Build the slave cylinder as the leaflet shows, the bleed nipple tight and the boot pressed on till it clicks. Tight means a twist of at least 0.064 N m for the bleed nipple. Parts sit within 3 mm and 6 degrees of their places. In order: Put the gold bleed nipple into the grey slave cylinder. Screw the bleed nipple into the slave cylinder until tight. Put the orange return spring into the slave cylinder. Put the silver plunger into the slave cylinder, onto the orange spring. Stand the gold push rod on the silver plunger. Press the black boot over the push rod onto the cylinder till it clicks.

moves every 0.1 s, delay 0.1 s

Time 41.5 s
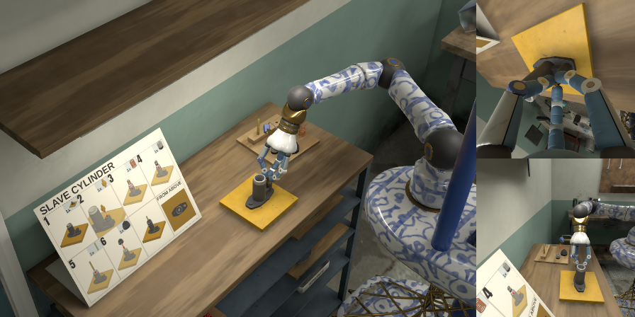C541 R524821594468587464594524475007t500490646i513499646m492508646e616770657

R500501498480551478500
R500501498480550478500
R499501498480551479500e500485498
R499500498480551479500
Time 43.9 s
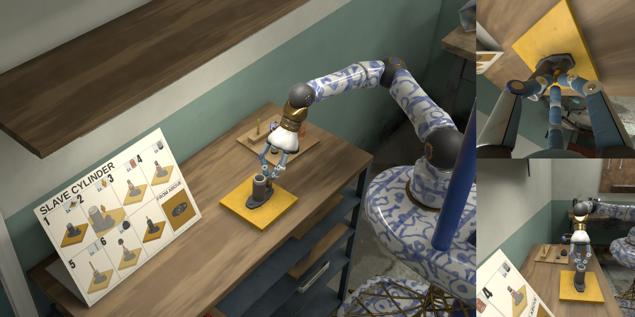C541 R525820594468587464595531492008t500488647i511506647m489506647e616772657

hold
hold
hold
R500501499505500495500t500495500i505503500m496503500
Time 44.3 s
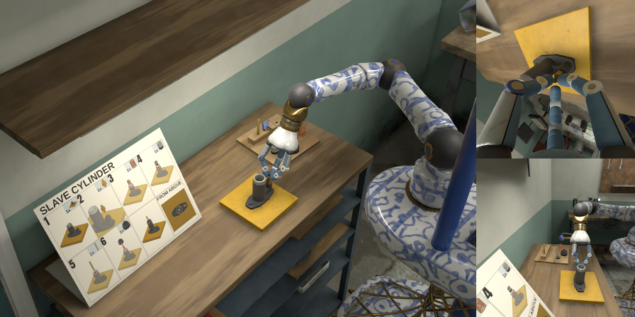C541 R525819594468587463593536503008t500488647i511506647m489506647e616773657

R499502498510499491500t500493500i506504500m494504500
R497501496513498488500i505503500m495503500
R497501496514498487500e464475481
R497501496515499487500e464476478
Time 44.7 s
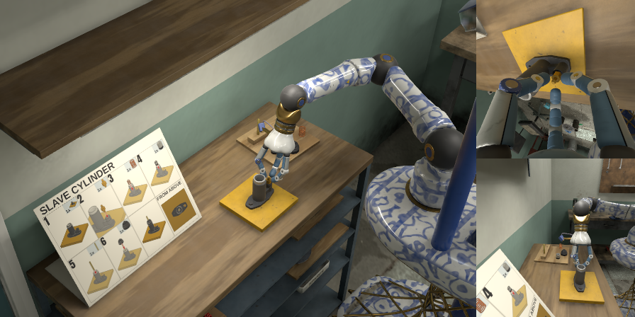C541 R525820594480595476597523509021t500481647i516509647m484509646e609765654

R497502496515499487500e465479476
R497502496514499488500e468484476
R498502497511498490500
R499501498507499494500
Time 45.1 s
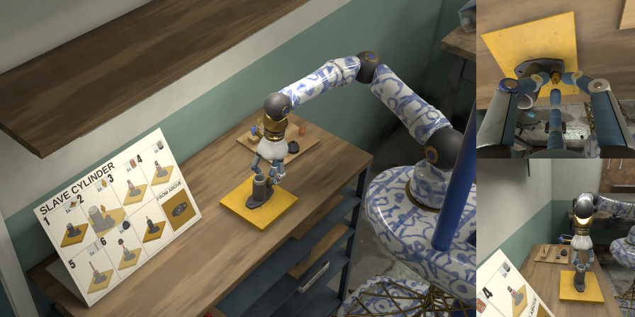C541 R524821593497600496599504513022t500481647i516509647m484509647e594757644

hold
hold
hold
R499504500500503500500
R499508501500505500500t500503500i497498500m502499500
